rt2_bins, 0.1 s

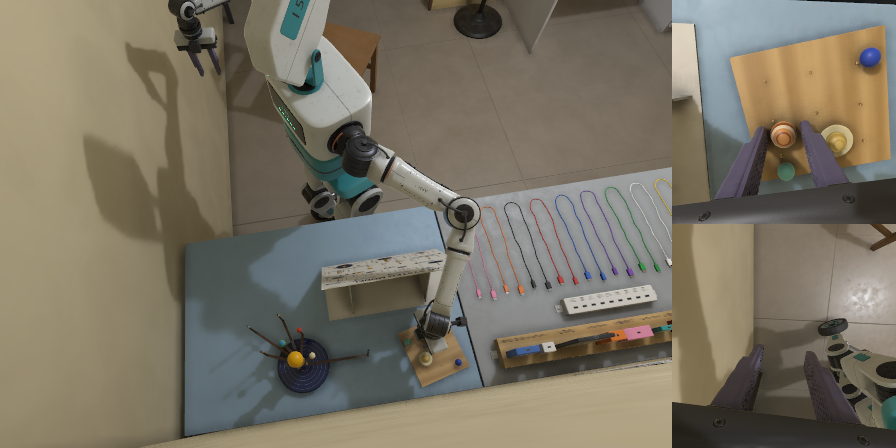R 240 -460 301, 0 0 -100, -87 49 0, 52. L 106 701 27, -1 0 -100, 23 97 0, 42. Base. Camera 393 752 1395, -18 -37 -91, -85 53 -5

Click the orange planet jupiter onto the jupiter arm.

0 128 128 128 128 128 128 152 128 128 128 128 128 128 171 128 128 128
